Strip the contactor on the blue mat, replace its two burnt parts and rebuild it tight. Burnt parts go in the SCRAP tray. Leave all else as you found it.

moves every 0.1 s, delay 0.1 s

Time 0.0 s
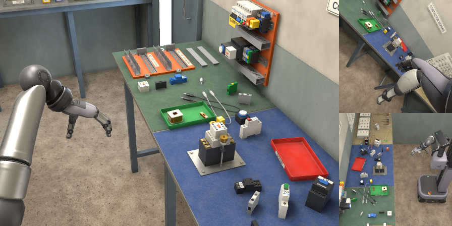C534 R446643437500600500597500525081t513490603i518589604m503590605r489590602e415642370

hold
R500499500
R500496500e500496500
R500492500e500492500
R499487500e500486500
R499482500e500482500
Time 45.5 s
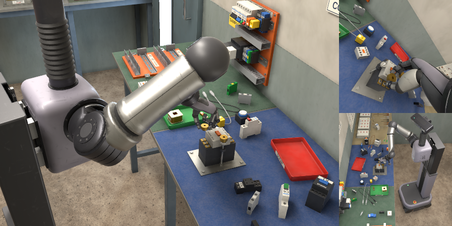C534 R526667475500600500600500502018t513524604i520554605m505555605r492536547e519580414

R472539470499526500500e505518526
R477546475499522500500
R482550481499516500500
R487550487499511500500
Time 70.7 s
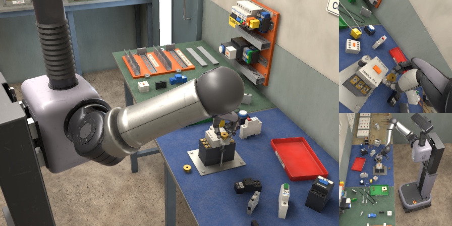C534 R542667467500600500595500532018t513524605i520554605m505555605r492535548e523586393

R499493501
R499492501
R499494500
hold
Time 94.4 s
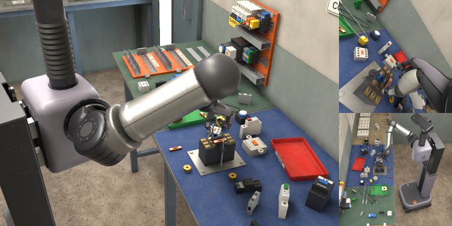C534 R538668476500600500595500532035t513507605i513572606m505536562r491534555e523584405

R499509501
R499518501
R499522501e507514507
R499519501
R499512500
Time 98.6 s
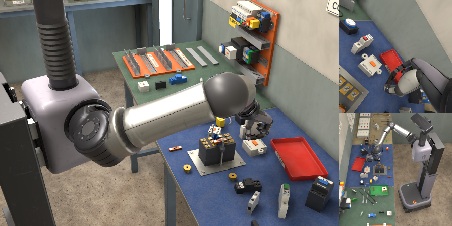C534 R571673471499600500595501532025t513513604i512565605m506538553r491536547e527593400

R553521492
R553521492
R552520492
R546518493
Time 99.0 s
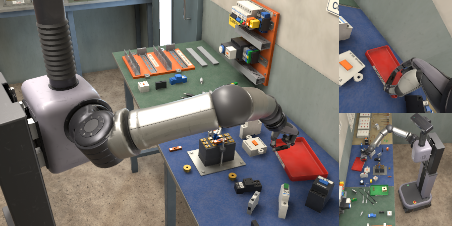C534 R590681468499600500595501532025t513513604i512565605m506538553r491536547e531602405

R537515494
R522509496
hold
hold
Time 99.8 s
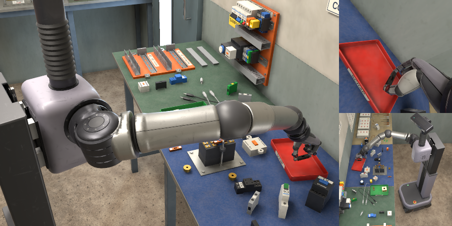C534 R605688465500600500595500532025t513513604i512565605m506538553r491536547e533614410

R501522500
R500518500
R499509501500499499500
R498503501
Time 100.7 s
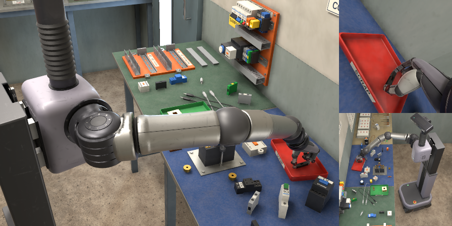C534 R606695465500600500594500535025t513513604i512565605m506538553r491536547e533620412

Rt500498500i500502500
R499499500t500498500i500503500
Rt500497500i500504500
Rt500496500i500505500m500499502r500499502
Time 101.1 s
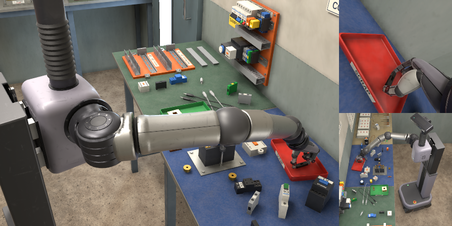C534 R606695465500600500594500535029t513511604i512567605m506538553r491536547e533620412

Rm500500505r500499504
Ri500502500m500499506r500498505
Rm500500505r500499505
Rm500500504r500499504
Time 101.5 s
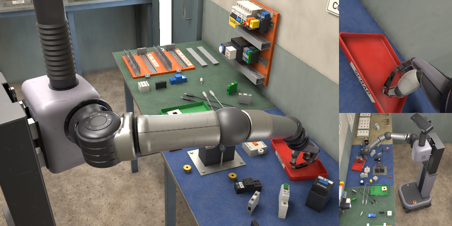C534 R606695465500600500594500535034t513507604i512572605m506537558r491534551e533620412

Rm500500503r500500503
hold
hold
R499493500
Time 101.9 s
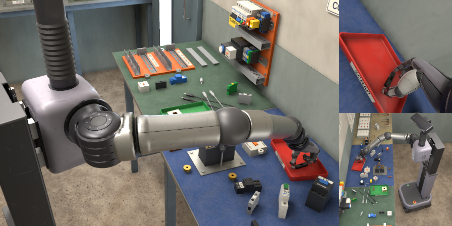C534 R606696465500600500594500535034t513507604i512572605m506537562r491534555e533620412

R497486501
R488476502
R475470503
R460467504500501500500
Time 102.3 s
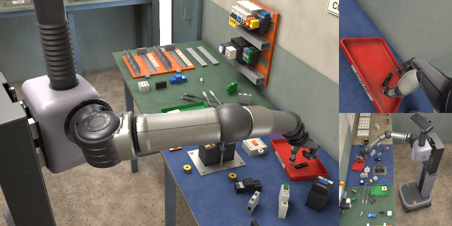C534 R604690466500600500594500535034t513507604i512572605m506537562r491534555e533616410

R448469505
R441471505e491463477
R439472506
R439472506500501501500
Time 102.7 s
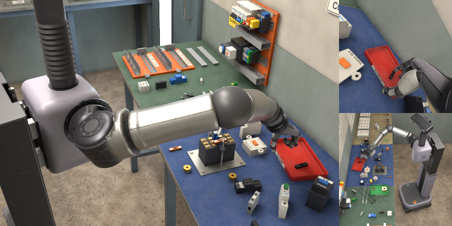C534 R586679467501600500594499534034t513507604i512572605m506537562r491534555e530601403

R439472507
R439472507
R439473507499501500500
R438479507
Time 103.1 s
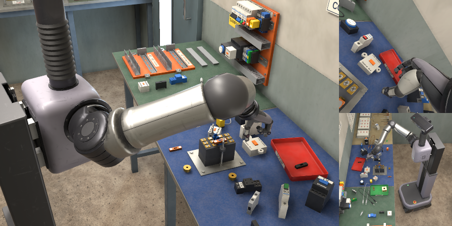C534 R565669470500600501594500533034t513507604i512572605m506537562r491534555e526591397

R439486507
R447499506500501501500e496492508
R458509505
R474511503
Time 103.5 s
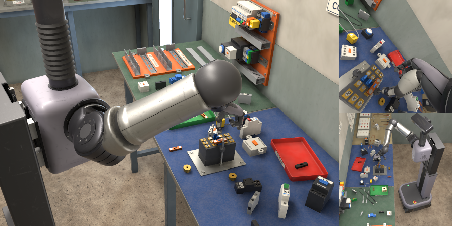C534 R544666472501600500595499532034t513507604i512572605m506537562r491534555e522584398

R488506502
hold
hold
hold
R499509501
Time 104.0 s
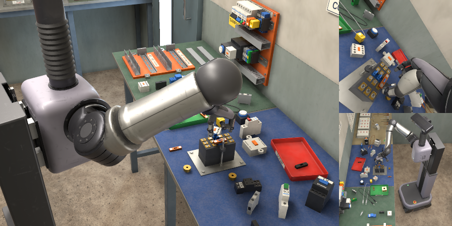C534 R540668472500600500595500532034t513507604i512572605m506537562r491534555e523585400

R499518501
R499523501
R499520501
R499512500
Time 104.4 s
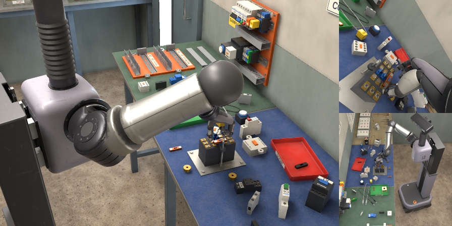C534 R540674472500600500595500532034t513507604i512572605m506537562r491534555e524587402

R499505500
hold
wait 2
Rt500505500i500495500
hold
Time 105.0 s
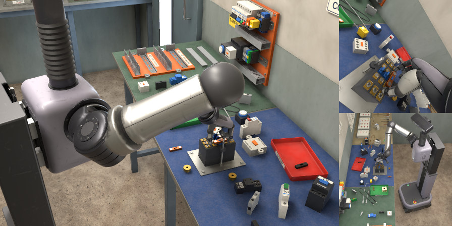C534 R540677472500600500595500532034t513507604i512572605m506537562r491534555e525588404

Rt500505500i500495500
Rt500504500i501495500
Rt500504500i501495500
Rt500502500i501497500
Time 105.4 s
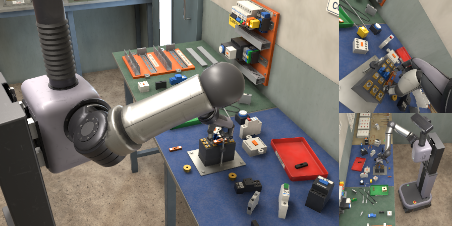C534 R540677472500600500595500532027t513512604i512566605m506537562r491534555e525588404

Rt500507499i500493499m500500499r500500499
Rt501512498i501488498m500500497r500500497
Rt501513498i501488498
Rt501514498i501486498m500500497
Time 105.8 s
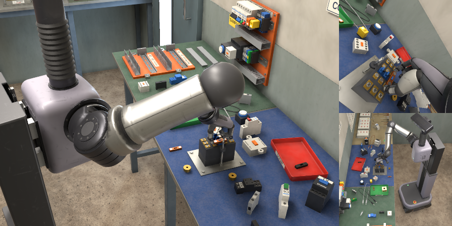C534 R540677472500600500595500532025t513513604i513565605m506537561r491534554e525588404

Rm500500497r500500498
Rr500500498
Rm500500497r500500498
hold
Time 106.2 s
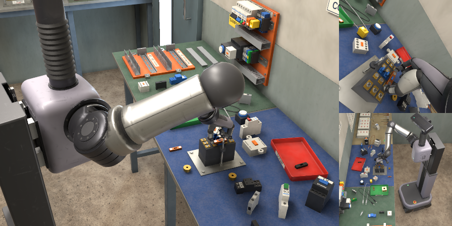C534 R540677472500600500595500532025t513513604i512565605m506537557r491534551e525588404

R498498500m500500498r500501498
R498495500
R499491501m500501498r500501498
R499489501
R499483500
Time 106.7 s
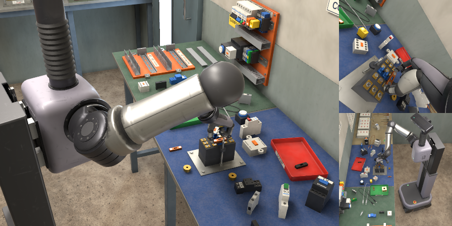C534 R540675472500600500595500532025t513513604i512565605m506537554r491535549e525588403

R499474500r500501499
R496472495
R492477487
R488486475e494497470
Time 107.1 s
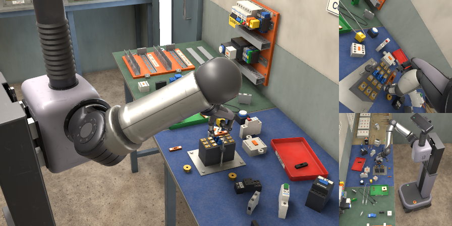C534 R540668472500600500595500532025t513513604i512565605m506538553r491536547e522584400

R485494464
R483505462
R485520469
R487535476
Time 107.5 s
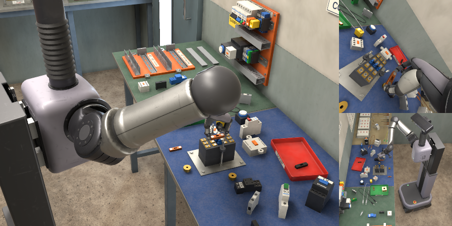C534 R535665461500600501595500532025t513513604i512565605m506538553r491536547e520584387

R489548479
R490554479e516531503
R490556480e518536505
R492550484e516534506
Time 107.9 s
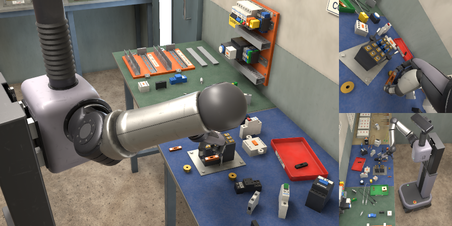C534 R531680452500600500595500532025t513513604i512565605m506538553r491536547e524591386

R495538492e512526509
R497524497
hold
hold
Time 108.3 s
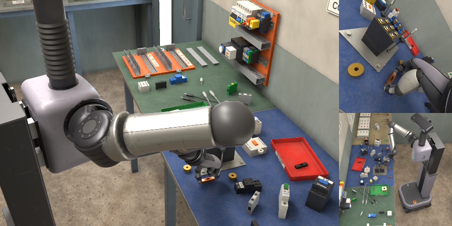C534 R529695448500600500595500532025t513513604i512565605m506538553r491536547e529601388

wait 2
Rt500507499i501493499
Rt501500500i500499500
Rt500498500i500502500
Rt500497500i500503500
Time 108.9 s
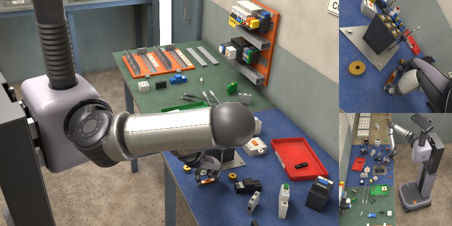C534 R529696448500600500595500532026t513512604i512565605m506538553r491536547e529602389

Rt500497500i500504500
Rt500496500i500505500m500499502r500499502
Rm500500505r500499504
Rm500500505r500499504
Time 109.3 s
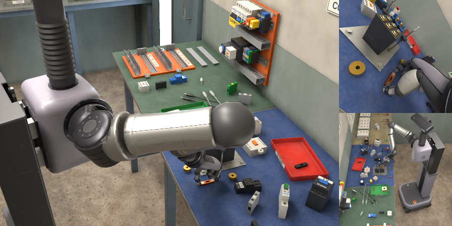C534 R529696448500600500595500532032t513509604i512570605m506537554r491536548e529602389

Rm500500505r500499505
Rm500500504r500499504
Rm500499504r500499503
Rr500500502
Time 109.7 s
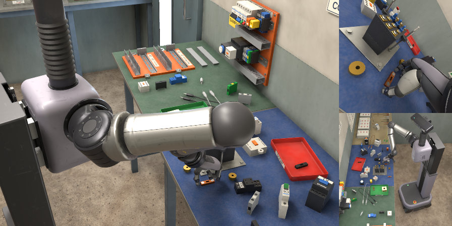C534 R529696448500600500595500532035t513507604i512572605m506537560r491534553e529602389

hold
hold
R499494501
R499488501
R499483501
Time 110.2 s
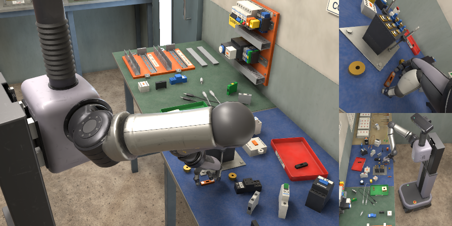C534 R529696448500600500595500532034t513507604i512572605m506536562r491534555e529602388

R499483500
R499488500
hold
R500498501
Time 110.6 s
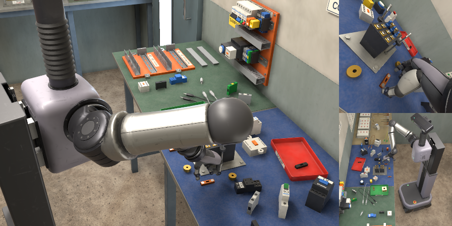C534 R529690448500600500595500532034t513507604i512572605m506536562r491534555e527598386

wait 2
Rt499500500i501500500
Rt499498500i501503500m499500503
Rt500493501i503508501m499505519
Rt500487500i505513500m499522536
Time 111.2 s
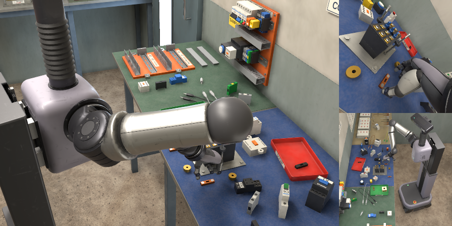C534 R529690448500600500595500532035t513506604i513572605m505536563r491534555e527598386

Rt500486499i506513499m499541537
Rt500490498i505509498m498546522
Rm502531506
Rm502517500
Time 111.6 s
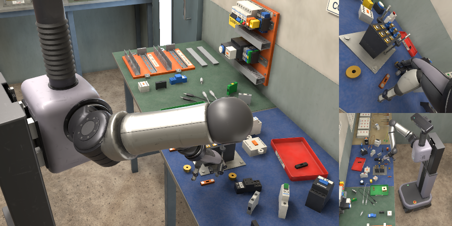C534 R529690448500600500595500532076t512492604i519587605m503572605r491534555e527598386

hold
hold
hold
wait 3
R500492506500509500500t500505501i500496501m500497500
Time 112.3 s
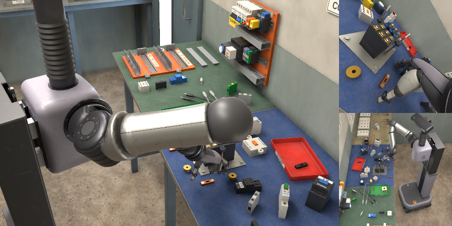C534 R529690448500600500595500532081t513490603i520589604m505589605r491534555e527598386

R501484512500519500500t500508501i500492501m500495500
R502477518499529500500t500507501m500495500
R502474522499536500500i500496500m500495500e501490539
R502472524500539500500t500505501
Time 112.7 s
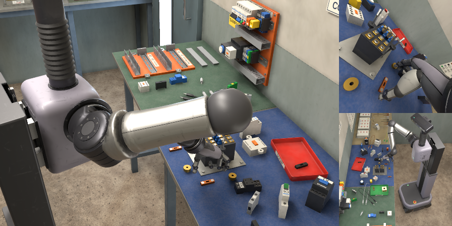C534 R530686451500600500599500513074t513497604i520582605m505585605r491534555e527595392

R502472524500540500500t500501500m500497500
R502471524500540500500
R501471525499540500500t500498500
R501472525499540500500
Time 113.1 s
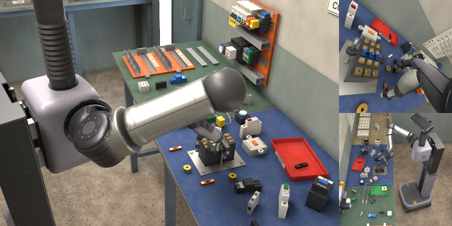C534 R531676459500600500593500464069t513499605i520581605m505581605r491534555e527592407

R501473525500540500500
R501475524500540500500
R501479523500539500500
R501490519500533500500e491500529
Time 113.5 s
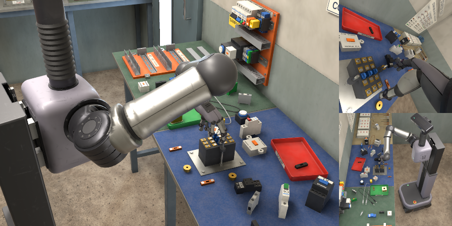C534 R532666468500600500564500423071t513498605i520581605m505581605r491534555e524590419

R501503515500525500500e493504525
R501517509500515500500e497509518
R500526504500507500500
R500521501
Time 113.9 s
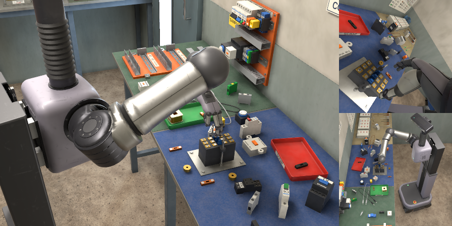C534 R533666474500600500534500406071t513498605i520581605m505581605r491534555e522592429

hold
R499502500
hold
hold
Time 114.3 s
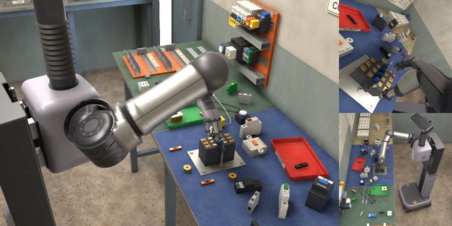C534 R533671475500600500532500405071t513498605i520581605m505581605r491534555e522595431

hold
hold
R499512500
R499524500
R499531499
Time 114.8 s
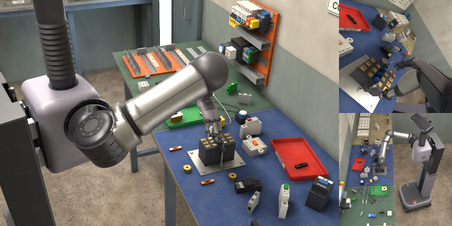C534 R533672474500600500532500405071t513498605i520581605m505581605r491534555e522595431

R499527500
R499517500
hold
hold
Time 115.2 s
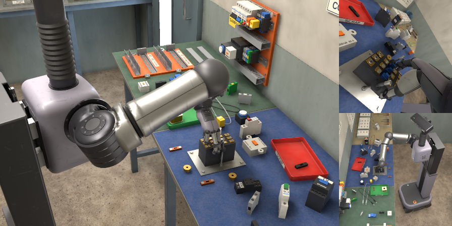C534 R533682474500600500532500405071t513498605i520581605m505581605r491534555e523601433

hold
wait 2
Rt500504500i500494500m500495500
hold
Ri500494500m500495500
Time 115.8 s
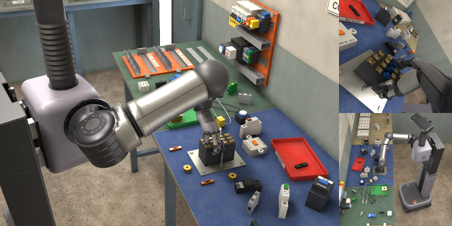C534 R533682474500600500532500405066t513500605i520578605m505578605r491534555e523601433

R499500500t500503500i500494500m500495500
Rt500504500i500494500m500495500
Ri500494500m500495500
Rt500503500i500500501m500495500
